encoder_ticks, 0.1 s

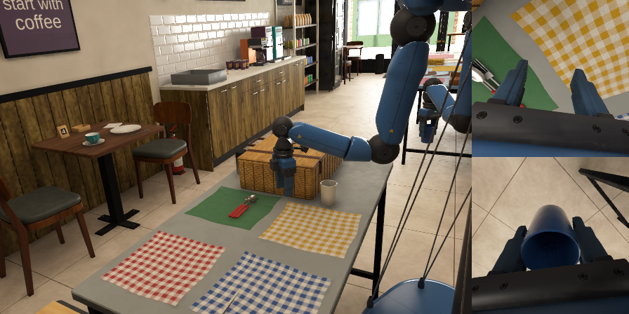R joints 39 -4 115 0 -111 -28, 330 -420 904, 0 0 -100, 19 98 0, 59. L joints 41 3 107 0 -109 31, 357 457 900, 1 0 -100, -95 30 0, 60. Torso joints 747. Base. Camera -510 1225 1451, 78 -52 -34, -57 -82 -7
2494,2006,3357,2045,780,1728,59,2516,2080,3265,2048,805,2406,60,747,0,0,2048

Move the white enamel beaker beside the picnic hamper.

2495,2003,3360,2046,785,1728,56,2524,2031,3330,2052,782,2307,63,747,0,0,2048
